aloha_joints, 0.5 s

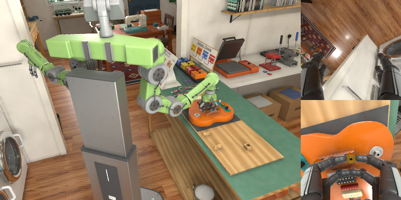R joints 39 -10 57 65 133 141 -27, 433 -442 81, 12 6 -99, -45 89 0, 18, tips 17 -16 130, 18 18 130, -18 5 129, -18 -5 129. L joints 77 39 42 44 161 126 61, 331 791 305, 49 23 -84, -87 19 -45, 126, tips 18 74 147, 18 -74 147, -18 -74 147, -18 74 147. Torso joints 793. Base. Camera -884 -552 966, 79 31 -52, 33 -94 -5
[1.336, 0.673, 0.729, 0.765, 2.811, 2.197, 1.072, 1.00, 0.018, 0.074, 0.147, 0.018, -0.074, 0.147, -0.018, -0.074, 0.147, -0.018, 0.074, 0.147, 0.680, -0.169, 0.997, 1.136, 2.323, 2.455, -0.476, 0.15, 0.017, -0.016, 0.130, 0.018, 0.018, 0.130, -0.018, 0.005, 0.129, -0.018, -0.005, 0.129, 0.793, 0.000, 0.000, 0.000]

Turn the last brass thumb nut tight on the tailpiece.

[1.335, 0.673, 0.729, 0.765, 2.811, 2.196, 1.073, 1.00, 0.018, 0.074, 0.147, 0.018, -0.074, 0.147, -0.018, -0.074, 0.147, -0.018, 0.074, 0.147, 0.641, -0.097, 0.783, 1.352, 2.205, 2.438, 0.631, 0.03, 0.018, -0.002, 0.121, 0.016, -0.003, 0.118, -0.018, -0.013, 0.116, -0.018, 0.013, 0.116, 0.793, 0.000, 0.000, 0.000]
